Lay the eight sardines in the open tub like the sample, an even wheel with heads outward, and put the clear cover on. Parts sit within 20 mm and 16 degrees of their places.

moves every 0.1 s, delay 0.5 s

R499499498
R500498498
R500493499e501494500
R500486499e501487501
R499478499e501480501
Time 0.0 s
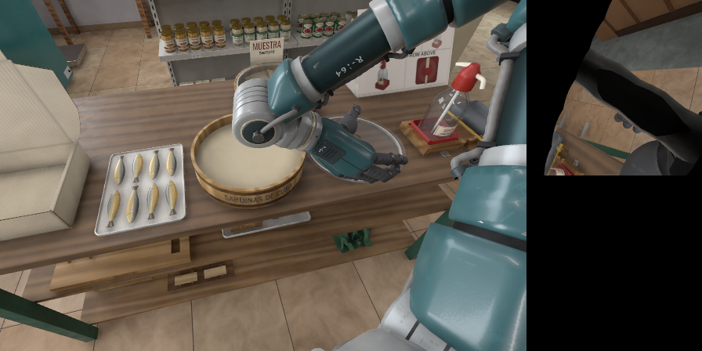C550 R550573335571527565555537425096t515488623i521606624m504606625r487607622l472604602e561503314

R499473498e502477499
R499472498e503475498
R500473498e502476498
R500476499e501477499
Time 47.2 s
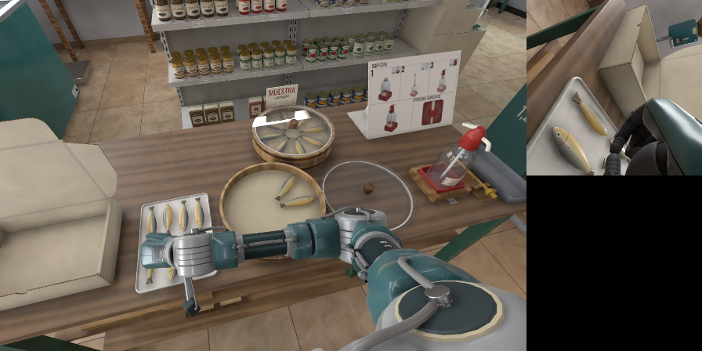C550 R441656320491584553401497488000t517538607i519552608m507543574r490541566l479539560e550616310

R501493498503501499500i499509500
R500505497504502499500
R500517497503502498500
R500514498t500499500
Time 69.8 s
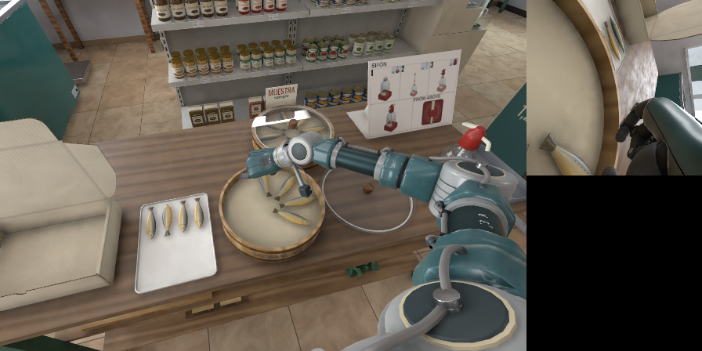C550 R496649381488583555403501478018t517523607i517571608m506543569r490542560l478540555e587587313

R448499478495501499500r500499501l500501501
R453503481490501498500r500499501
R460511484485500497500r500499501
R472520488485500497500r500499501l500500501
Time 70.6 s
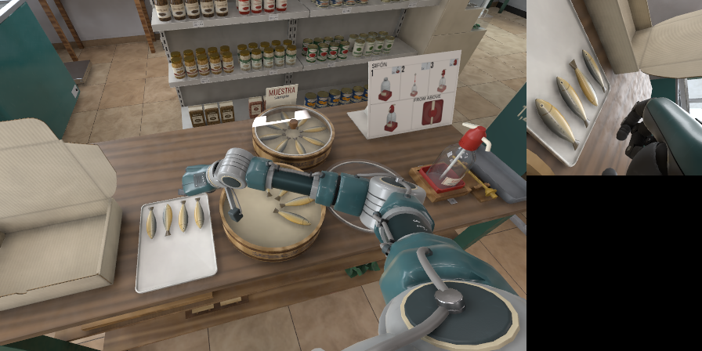C550 R457648365489582556402500480021t517522606i517572608m506544574r490541565l479539559e562602318

hold
hold
hold
R502506499493500499500t500503500i500497500
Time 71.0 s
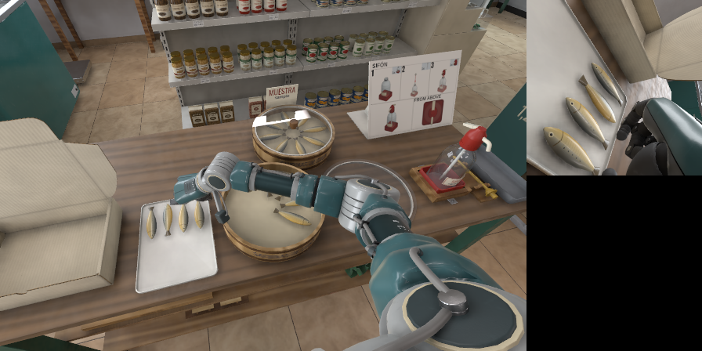C550 R450658362492591542402500480021t517522606i517572608m506544574r490540566l479539560e553605319

R504513499486500498500t500502500i500498500
R504517500481499497500t500504499i501496499m500500498r500501498l500500498
R503517499481499497500t500501500i500499500m500500501r500501500l501500500
R501515499484500498500t500501500i500498500m500499500l500500499
R501515498489500498500i500500501m500500501r500500501l500500501
R501513499i500498500
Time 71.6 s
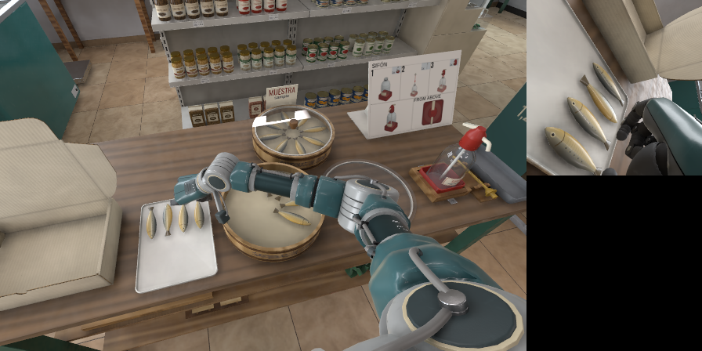C550 R450659362492592539402500480020t517522606i517571608m506544574r490540566l479539560e552605319

R502510499i500501500
R502505499500500500500i500501500
Ri500501500
hold
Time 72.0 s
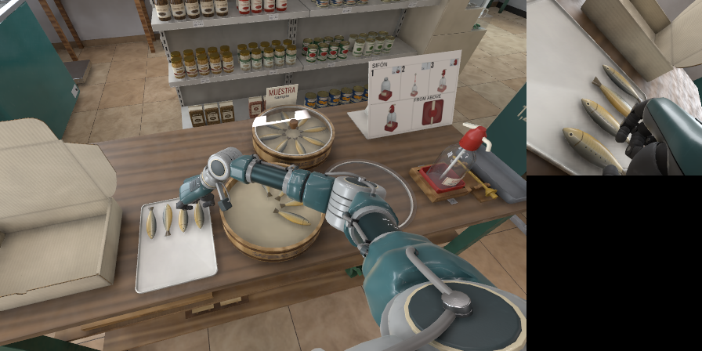C550 R451667361495599515402498479015t517525606i517568607m506543574r490541565l479539559e546605320

hold
hold
hold
hold
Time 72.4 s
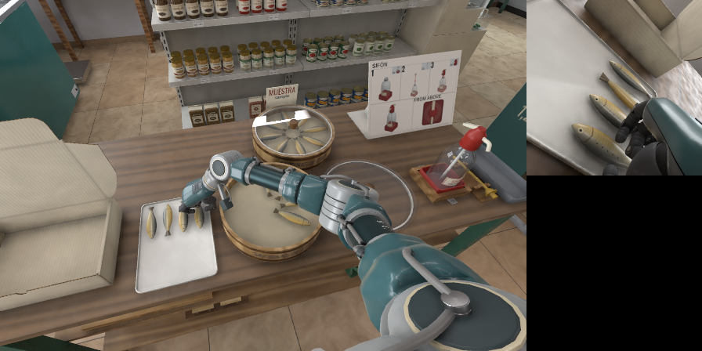C550 R452671361496599510402498479015t517525606i517568608m506544574r490541566l479539560e543607320

hold
Rt500504500i500495500
R500500499
Ri501495500
Rt501502500i501495500
Rt500502500i500501500
Rt500502500
Rt500503500
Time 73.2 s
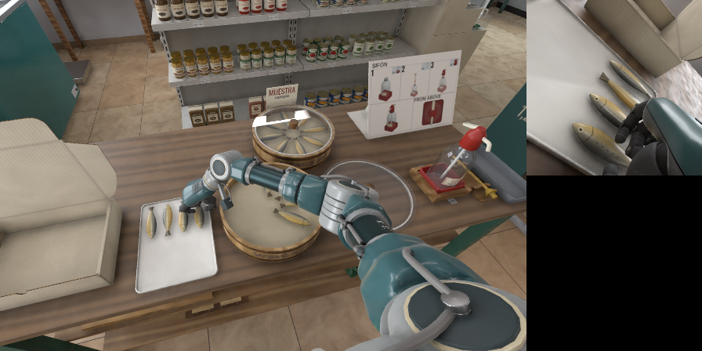C550 R452671361496599510402498479012t517527606i517566608m506544574r490541566l479539560e543607320

Rt500503500
Rt500504500
hold
hold
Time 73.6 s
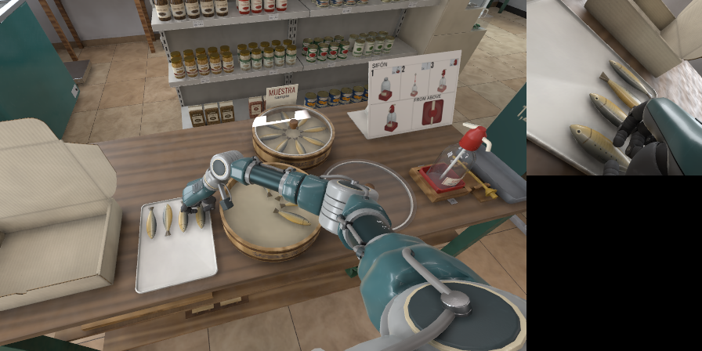C550 R452671361496599510402498479007t517531606i518563608m506544574r490541566l479539560e543607320

hold
Rt500501500
hold
Rt500499500
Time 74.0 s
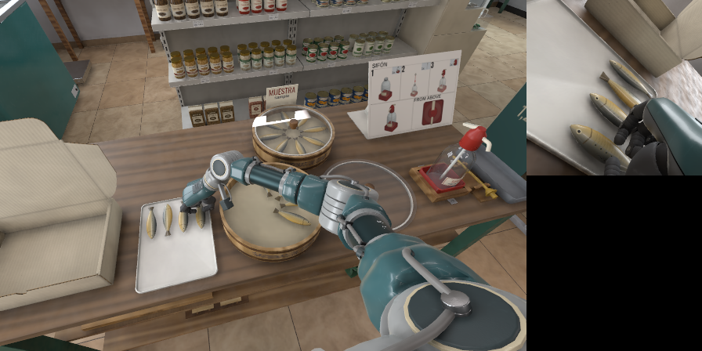C550 R452671361496599510402498479004t517535606i518565608m506544574r490541566l479539560e543607319

Rt500498499i500498499m500500499l500500499
Rt500498500i500498500m499500500l501500500
Rt500502500i500495500m500500501
Rt500503501m500500501
Ri500495500
Rt500493500i499503500
R500499499t500485500i499511500
R500496499t499485500i498513499
R500490499t499492501i499507500
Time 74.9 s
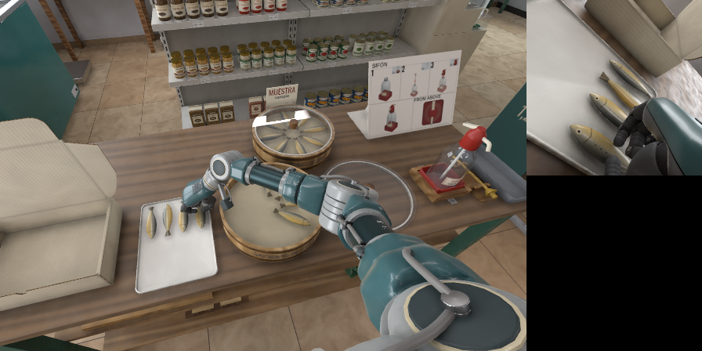C550 R452671361496599510402498479001t517536606i518562608m506543574r490541566l479539560e543607320

R500483498501500500500t500498500
R500480498506500501500
R500481498511500502500
R500484498516500502500e519494501
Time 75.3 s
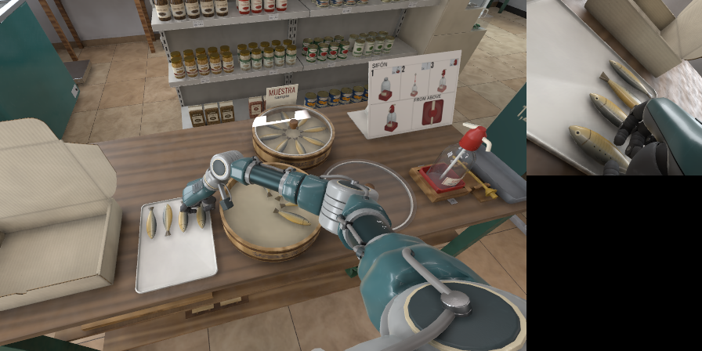C550 R452671361496599510402498479009t517530606i518564608m506544575r490541566l479539560e543607320

R499487498518501503500
R498489498517501503500
R497492497513500502500
R497494498508500501500
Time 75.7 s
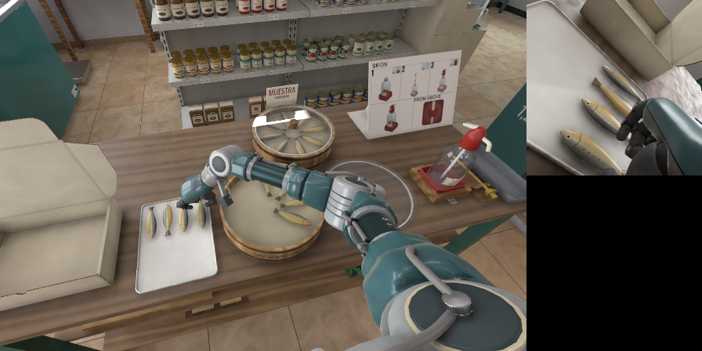C550 R452665362495599515402498479020t517522606i517572608m506544575r490541566l479539560e546605320

hold
hold
R500499499
hold
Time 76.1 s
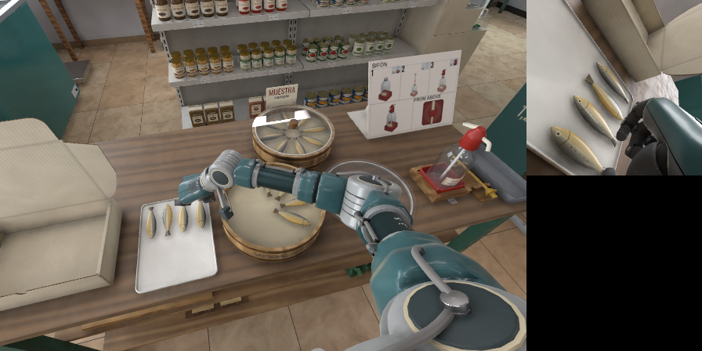C550 R452660362492593535402499480020t517522606i517572608m506544575r490541566l479539560e553604320

R501502499496500499500i500499500
R502508500490500498500t500503499i501497499m500500498r500500499l500500499
R502512500484499497500t500502500i500498500m500500499r500499500l499500500
R502512500482499497500i500499500
R502511500482500497500t500503499i500497499m500500499r500500499l500500499
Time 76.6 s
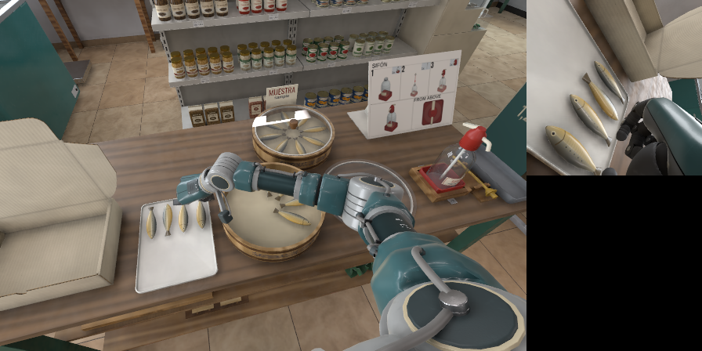C550 R451659362491591541402500480020t517522606i517572608m506544575r490541566l479539560e554604320

R502511499482500497500t500499500i500499500m500500501r500500501l501500500
R501511500484500497500t500501499i500497499m500500499r500501500l501500500
R500512499488500498500t500500501i500501501m500500501r500500501l500500501
R500512498493500498500
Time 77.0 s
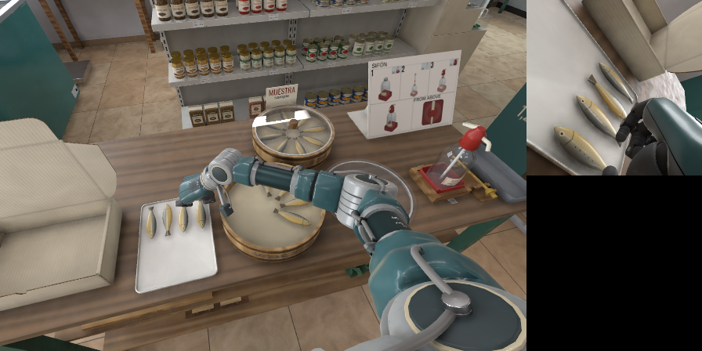C550 R452662362493595530402500480017t517524606i517569607m506544573r490540565l479539559e551603321

R500510498
R500507499
R500503498500500500500
R499500498
